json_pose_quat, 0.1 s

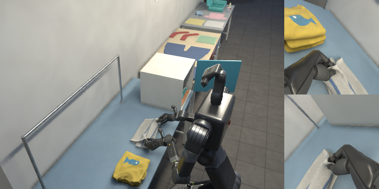R 458 -216 66, 64 64 -43, 57 -77 -30, 0, tips 15 40 124, 22 51 126, 3 48 126, -12 47 122, -27 49 109. L 435 24 66, 75 -51 -43, -41 -86 30, 0, tips 15 -40 125, 22 -53 127, 3 -51 127, -13 -47 122, -28 -49 109. Base. Camera -208 1185 1439, 41 -71 -58, -87 -49 -2
{"right": {"position": [0.458, -0.216, 0.066], "rotation": [0.284, -0.823, -0.189, -0.454], "gripper": 0.000, "thumb": [0.015, 0.040, 0.124], "index": [0.022, 0.051, 0.126], "middle": [0.003, 0.048, 0.126], "ring": [-0.012, 0.047, 0.122], "little": [-0.027, 0.049, 0.109]}, "left": {"position": [0.435, 0.024, 0.066], "rotation": [0.241, 0.837, -0.110, 0.479], "gripper": 0.000, "thumb": [0.015, -0.040, 0.125], "index": [0.022, -0.053, 0.127], "middle": [0.003, -0.051, 0.127], "ring": [-0.013, -0.047, 0.122], "little": [-0.028, -0.049, 0.109]}, "base": [0.000, 0.000, 0.000]}

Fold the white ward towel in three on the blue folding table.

{"right": {"position": [0.448, -0.217, 0.069], "rotation": [0.279, -0.791, -0.202, -0.506], "thumb": [0.022, 0.085, 0.096], "index": [0.017, 0.023, 0.111], "middle": [0.005, 0.035, 0.118]}, "left": {"position": [0.426, 0.023, 0.068], "rotation": [0.228, 0.805, -0.123, 0.533], "thumb": [0.022, -0.085, 0.096], "index": [0.017, -0.023, 0.110], "middle": [0.006, -0.035, 0.117]}}
